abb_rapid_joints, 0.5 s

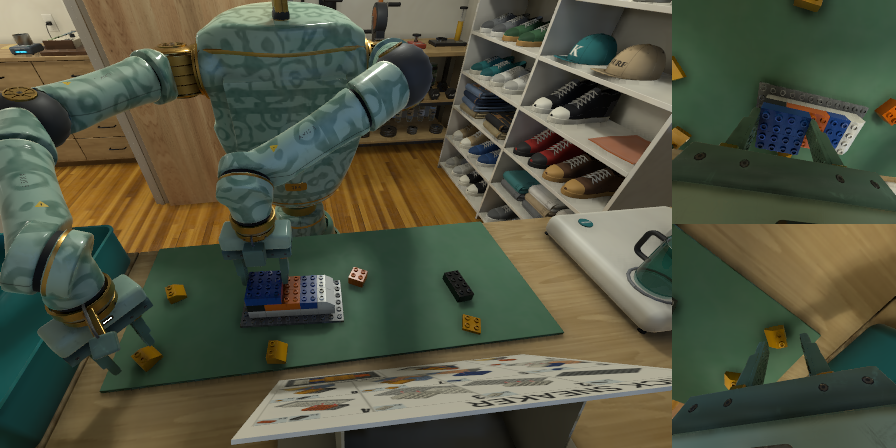R joints 101 34 -107 68 -109 90 -45, 605 -269 897, 0 0 -100, 77 -64 0, 44. L joints 112 -6 -118 74 134 -78 91, 491 -63 913, 0 -1 -100, 5 100 -1, 62. Torso joints 292. Base. Camera 880 21 1366, -75 9 -65, 12 99 0
T_ROB_R: MoveAbsJ [101.2,34.1,-107.2,67.6,-109.1,90.5,-44.7], vmax, fine, tool0;
T_ROB_R: g_MoveTo 44.3;
T_ROB_L: MoveAbsJ [112.1,-5.6,-118.1,74.1,134.1,-77.8,90.7], vmax, fine, tool0;
T_ROB_L: g_MoveTo 62.3;
Set_torso [292.1];
Set_base [0.0,0.0,0.0];

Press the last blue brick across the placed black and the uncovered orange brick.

T_ROB_R: MoveAbsJ [101.2,34.1,-107.2,67.6,-109.2,90.5,-44.7], vmax, fine, tool0;
T_ROB_L: MoveAbsJ [111.8,-5.8,-118.1,73.4,134.7,-78.4,90.5], vmax, fine, tool0;
T_ROB_L: g_MoveTo 77.3;
Set_base [-0.1,-0.1,0.0];
